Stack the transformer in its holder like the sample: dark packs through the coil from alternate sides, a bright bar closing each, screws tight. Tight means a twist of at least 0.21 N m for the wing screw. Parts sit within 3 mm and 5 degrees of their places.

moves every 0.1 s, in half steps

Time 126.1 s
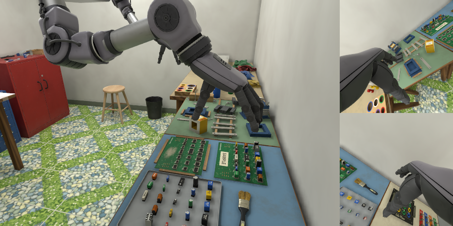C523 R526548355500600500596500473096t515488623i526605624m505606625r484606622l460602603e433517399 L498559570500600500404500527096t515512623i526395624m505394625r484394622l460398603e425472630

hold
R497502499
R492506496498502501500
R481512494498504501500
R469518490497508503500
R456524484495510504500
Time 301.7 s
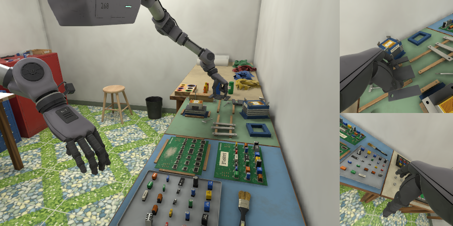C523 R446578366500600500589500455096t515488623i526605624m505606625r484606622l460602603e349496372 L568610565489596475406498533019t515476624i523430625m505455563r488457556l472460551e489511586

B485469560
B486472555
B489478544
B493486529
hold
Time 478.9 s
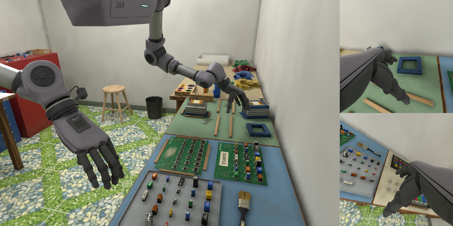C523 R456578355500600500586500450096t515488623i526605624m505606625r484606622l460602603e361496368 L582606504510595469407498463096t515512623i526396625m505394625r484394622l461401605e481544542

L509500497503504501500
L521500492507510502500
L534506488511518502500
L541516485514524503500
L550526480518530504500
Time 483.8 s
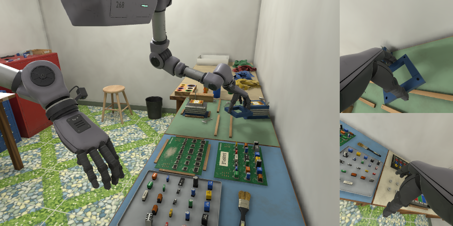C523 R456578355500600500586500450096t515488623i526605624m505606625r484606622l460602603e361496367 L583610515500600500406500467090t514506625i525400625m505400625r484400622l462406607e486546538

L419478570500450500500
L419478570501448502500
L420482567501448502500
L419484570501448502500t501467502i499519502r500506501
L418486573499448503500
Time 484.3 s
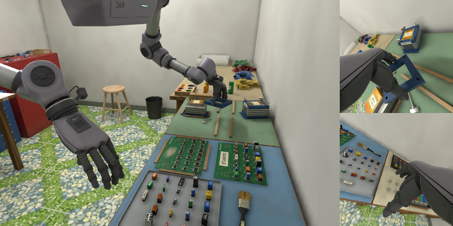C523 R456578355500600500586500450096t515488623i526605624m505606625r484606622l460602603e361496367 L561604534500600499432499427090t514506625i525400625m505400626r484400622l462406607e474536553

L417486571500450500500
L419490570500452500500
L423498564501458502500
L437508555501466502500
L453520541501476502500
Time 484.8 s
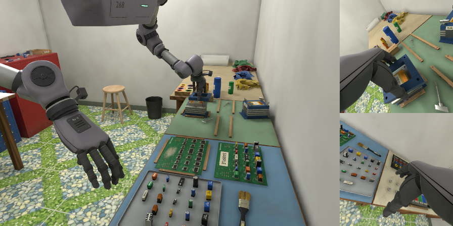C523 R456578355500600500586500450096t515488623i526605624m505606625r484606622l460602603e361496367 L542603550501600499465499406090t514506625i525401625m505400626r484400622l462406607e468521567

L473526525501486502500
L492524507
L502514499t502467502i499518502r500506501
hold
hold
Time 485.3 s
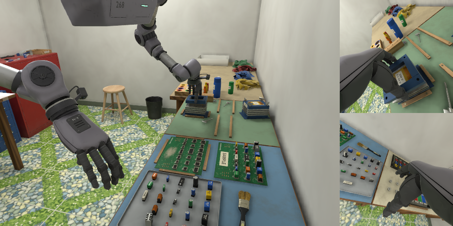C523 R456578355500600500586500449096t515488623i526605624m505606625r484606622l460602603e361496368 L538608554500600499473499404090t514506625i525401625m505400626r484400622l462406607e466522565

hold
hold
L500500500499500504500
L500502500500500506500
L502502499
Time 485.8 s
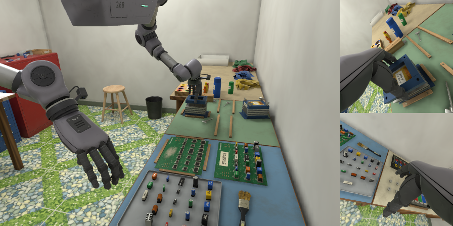C523 R456578355500600500586500450096t515488623i526605624m505606625r484606622l460602603e361496368 L538609554498600499473498404090t514506625i525401625m505400626r484400622l462406607e467522565

Lt503468502i499518502r499505501
hold
L500498500
hold
L500504500501502502500
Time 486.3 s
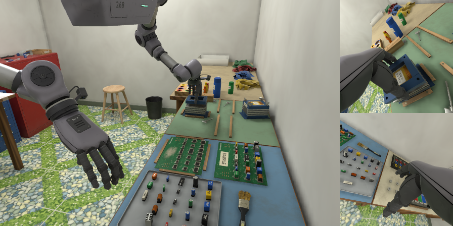C523 R456578355500600500586500450096t515488623i526605624m505606625r484606622l460602603e361496368 L537609554497600499473498404090t515506625i525401625m505401626r485401622l462406607e467523564

L503508501501502504500
L503506501501502502500
Lt501468502i499519502r499505501
L500498500i499519502r499505501
Li499519502r499505501
Li499519502r499504501
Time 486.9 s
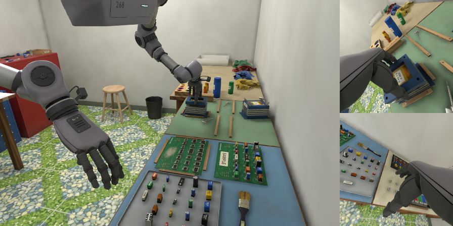C523 R456578355500600500586500450096t515488623i526605624m505606625r484606622l460602603e361496368 L538610554496600499472498404090t515506625i525401626m505401626r485401622l462406607e467524563

L500506500t501469502i500519502r499504501
L502514499501500502500i500519502r499504500
L502514499i500519502r499504500
L502510499i500519502r499504500
L500506500502500499500i500519502r499505501
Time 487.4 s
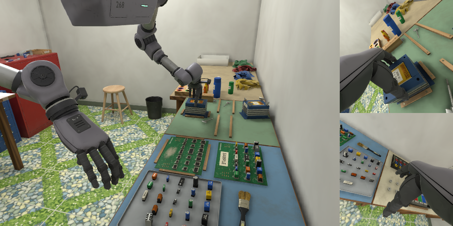C523 R456578355500600500586500450096t515488623i526605624m505606625r484606622l460602603e361496368 L538614554495600500472499404090t514506625i525401626m505401626r484400622l462406607e467527561

Li500519502r499505501
Li500519502r499505501
Li500519502r499505501
L500500500t501477503i500514502m500507500r499504501
Lt500492502i500505501m500503500r500501500
Lt500501500i500499500m500499500r500499500
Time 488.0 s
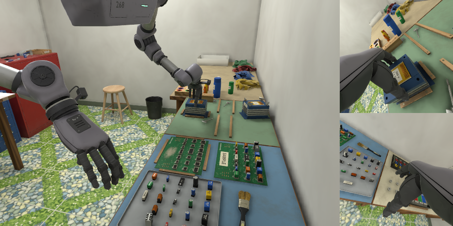C523 R456578355500600500586500450096t515488623i526605624m505606625r484606622l460602603e361496368 L538614554496600501472499404091t514507624i525401626m505401626r485400622l462406607e466528560

Ll500499500
Lt500499500i500499500m500499500r500499500l500499499
Lt500499500i500499500m500499500r500499500l500498499
Lt500502500i500498500m500497500r500497500l499496498
Lt500503499i500497499m500496500r500496500l499494497
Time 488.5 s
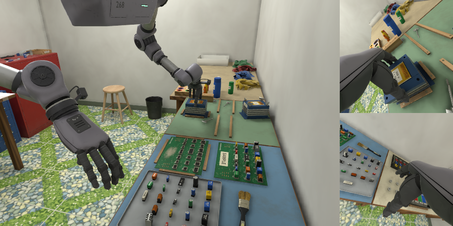C523 R456578355500600500586500450096t515488623i526605624m505606625r484606622l460602603e361496368 L538614554495600501472499404096t514510624i526397625m505397626r484397622l462407607e466527560

hold
Li500498500m500497500r500498500l499494497
Lt501501500i500498500l499494497
Lr500499499l499494497
Ll499494497
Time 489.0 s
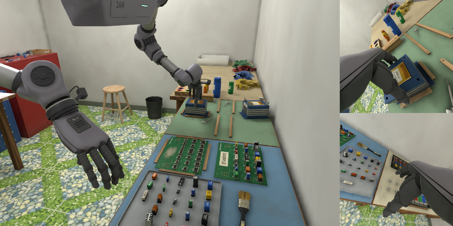C523 R456578355500600500586500450096t515488623i526605624m505606625r484606622l460602603e361496368 L538614554495600501472499404096t515512623i526395624m505394626r484395622l461402605e466527560

hold
L500498500
L500490500
L500482500
L500482500
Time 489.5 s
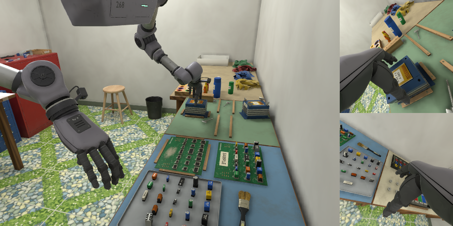C523 R456578355500600500586500450096t515488623i526605624m505606625r484606622l460602603e361496368 L538611554496600501472499404096t515512623i526395625m505394626r484394621l460398603e467526561

L500486500
L500492500
hold
hold
L500490500
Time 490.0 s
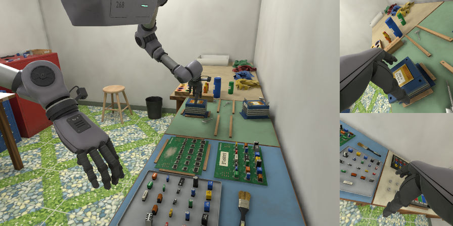C523 R456578355500600500586500450096t515488623i526605624m505606625r484606622l460602603e361496368 L538610554495600501472499404096t515512623i526395625m505394626r484394621l460398603e467525563

L500482500
L501486502
hold
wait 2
Lm500501500
Lm500518499r501508502l500502501
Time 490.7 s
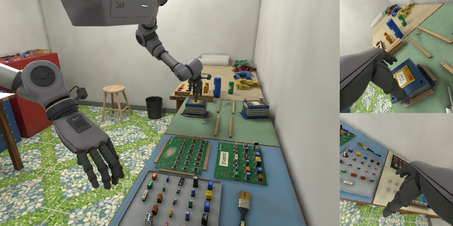C523 R456578355500600500586500450096t515488623i526605624m505606625r484606622l460602603e361496368 L538607554495600501472499404096t515512623i526395625m505394626r484394621l460398603e468523565

Lm500545486r503532497l504520506
Lm500557462r505559474l511551498
Lm500540455r504556450l512561471
Lm500518468r502532453l508542453
Ll502515462
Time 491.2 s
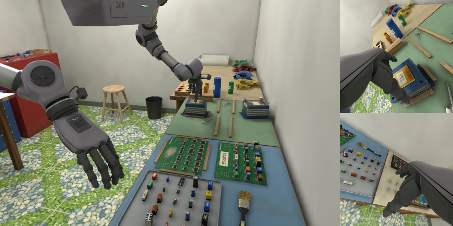C523 R456578355500600500586500450096t515488623i526605624m505606625r484606622l460602603e361496368 L538607554495600501472499404072t515512623i526395625m505455582r489460578l473463579e468523565

Lm500502493r500501491
Lr500500495l500500495
L501496502501500502500t500497501i500504501m500500496r500499496l500499496
L503488508500498506500t500493501i499507501
L507482514502496512500t500490501i499509500
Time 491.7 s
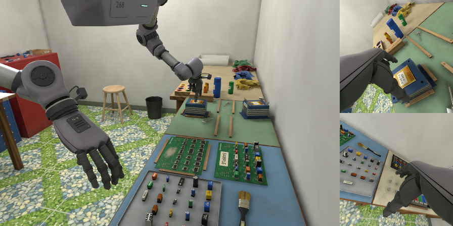C523 R456578355500600500586500450096t515488623i526605624m505606625r484606622l460602603e361496368 L538606555493600501473499404065t515509624i525402627m505456575r489460567l473462560e470521567

L512482521506496517500t500489500i500507499
L515486522505496519500t500490498
L513490523506496521500t500490493i500505497
L509492520504496518500t500490489i500507493
L507496512504496511500t500490486i499509489
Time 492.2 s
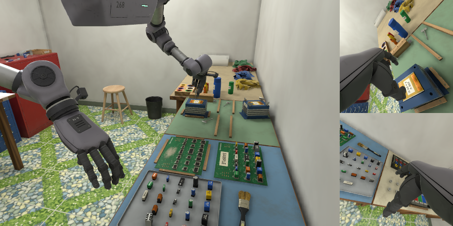C523 R456578355500600500586500450096t515488623i526605624m505606625r484606622l460602603e361496368 L540603561477597505477499403042t515492618i524413623m505456574r489460566l473462559e482518572

L503498509502498506500t500490490i500510486
Lt500495495i499509491
Lt500496498i500504495
Lt500497499i500500501
Lt500499500i500501500
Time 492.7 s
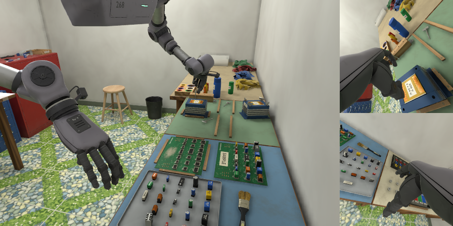C523 R456578355500600500586500450096t515488623i526605624m505606625r484606622l460602603e361496368 L541602562474597506477500403026t516481608i524424611m505456574r489460566l473462559e484518572

B502502505
Li500502499 B509507518
B519515536
B527522550
B530525558
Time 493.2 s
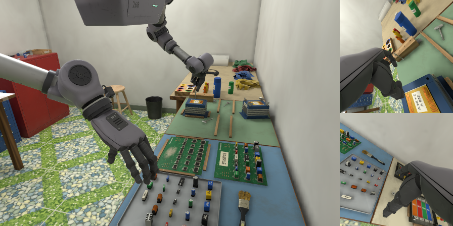C523 R480578358500600500592500460096t515488623i526605624m505606625r484606622l460602603e379496361 L539602573474597502489500401026t516482609i523426610m505456574r489460566l473462559e482518576

B530525558
B526522551
B519515536
B509507518
hold
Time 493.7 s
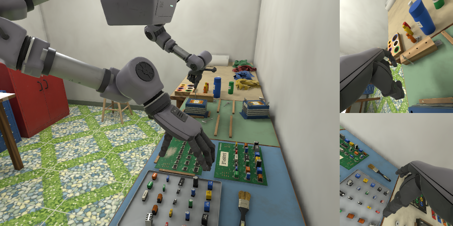C523 R507578365500600500596500473096t515488623i526605624m505606625r484606622l460602603e411496353 L536602587474597499503500400026t516482609i523426610m505456574r489460566l473462559e478518582

hold
hold
hold
hold
hold
L503498508500498506500
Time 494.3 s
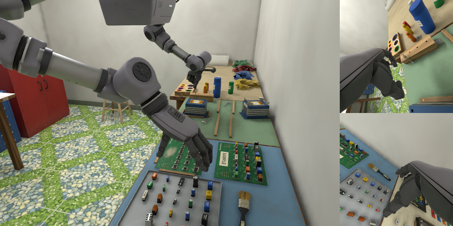C523 R505578365500600500596500473096t515488623i526605624m505606625r484606622l460602603e410496353 L535602586474597499503500400026t516482609i523426610m505456574r489460566l473462559e478518582

L504496518500498513500
L508498527499496522500
L509506535498492530500
L513512542499490539500
L515518548498490546500
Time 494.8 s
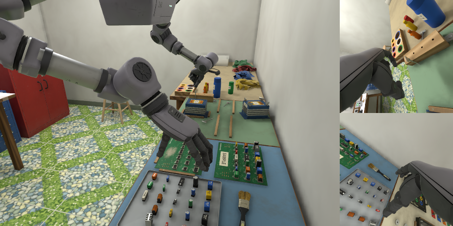C523 R505578365500600500596500473096t515488623i526605624m505606625r484606622l460602603e410496353 L537603595452588497508501400026t516482609i523426610m505456574r489460566l473462559e488523580

L513520548496490546500
L511522547498490546500
L508522540497492539500
L507522530496494531500
L504520524499498520500
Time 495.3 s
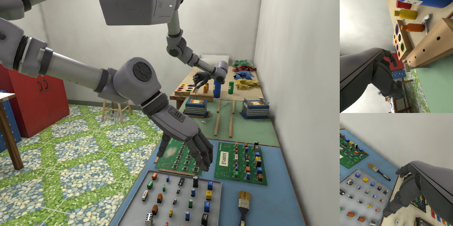C523 R506578365500600500596500473096t515488623i526605624m505606625r484606622l460602603e410496353 L539608606423563487517501402026t516482609i523426610m505456574r489460566l473462559e511538565

L501518515500500511500
L500510506
hold
hold
hold
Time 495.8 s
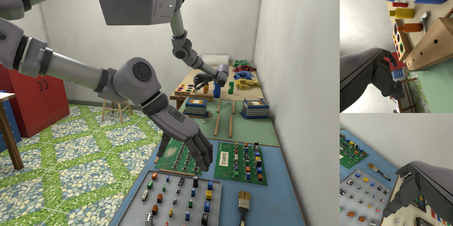C523 R505578365500600500596500473096t515488623i526605624m505606625r484606622l460602603e410496353 L539610608420559487518502402026t516482609i523426610m505456574r489460566l473462559e516540561

L497514499500504500500
L496528499498508501500
L495532498
L498526501500504500500
L500516500
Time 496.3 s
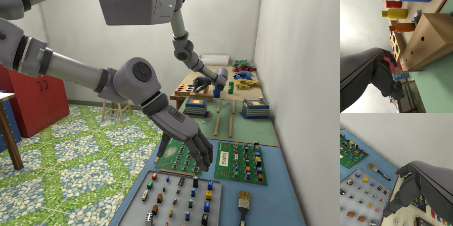C523 R505578365500600500596500473096t515488623i526605624m505606625r484606622l460602603e410496353 L538616608420559490513501401026t516482609i523426610m505456574r489460566l473462559e519542557

L500504500
L501500502500500500500
hold
L500500500
Lt500498500i500502500
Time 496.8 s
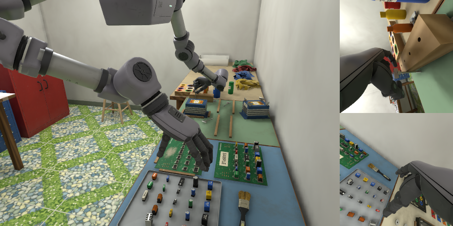C523 R506578365500600500596500473096t515488623i526605624m505606625r484606622l460602603e410496353 L538616608420559490513501401026t516482609i523426610m505456574r489460566l473462559e519542557

Lt500494500i500505500
hold
Li500505500
Li500505500
Lt500499500i500505500
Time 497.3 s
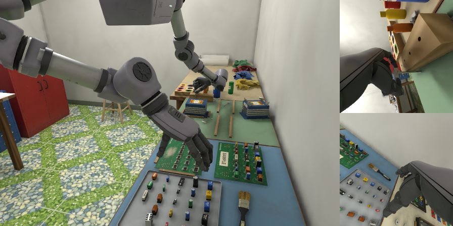C523 R505578365500600500596500473096t515488623i526605624m505606625r484606622l460602603e410496353 L538616608420559490513501401016t516476609i523432610m505456574r489460566l473462559e519542557

Lt500499500i500505500
Lt500502499i500501499
Lt500498499i500502498m500500498r500500498l500500499
Lm500500497r500500497l500500497
Lt500496499i499504499m500500497r500500497
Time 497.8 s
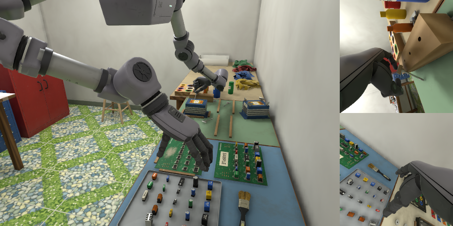C523 R505578365500600500596500473096t515488623i526605624m505606625r484606622l460602603e410496353 L538616608420559490513501401014t516475608i522436608m505456573r489460565l473462558e519542557

Lt500497499m500500497r500500497
Lt500498501i500501502m500500503r500500502l500500503
Lt500496501i500503501r500500503
Lt500496501i500504501m500500503
Lt500496500i500505500
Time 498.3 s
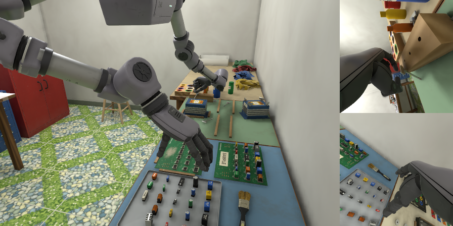C523 R505578365500600500596500473096t515488623i526605624m505606625r484606622l460602603e410496353 L538616608420559490513501401006t516470608i522441609m505456574r489460566l473462560e519542557

Lt500496500i500505500
Lt500496500i500505500
Li500505500
Lt500496500i500505500
Lt500496500
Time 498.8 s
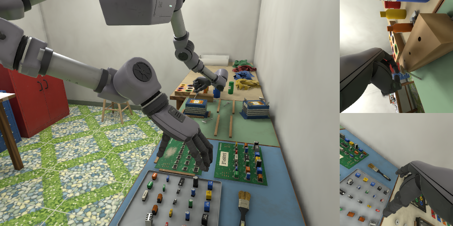C523 R505578365500600500596500473096t515488623i526605624m505606625r484606622l460602603e410496353 L538616608420559490513501401000t516465609i521448610m505456574r489460566l473462560e519542557

L500498500t500499500i501494500
L500486500t500504500i501490500
L500472500t500509500i501487500
L498470501t500511500i501488500
L498476501t500511500i501489500
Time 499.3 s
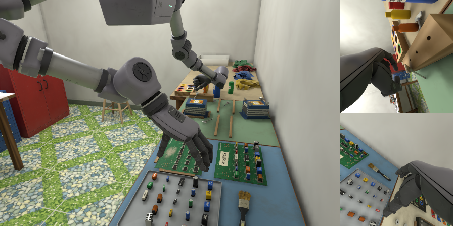C523 R505578365500600500596500473096t515488623i526605624m505606625r484606622l460602603e410496353 L538612608420559490513501401009t516471609i522436610m505456574r489460566l473462560e515540560

L500486500t500510501i501489500
Lt500508501
Lt500505500
Lt500502499
hold
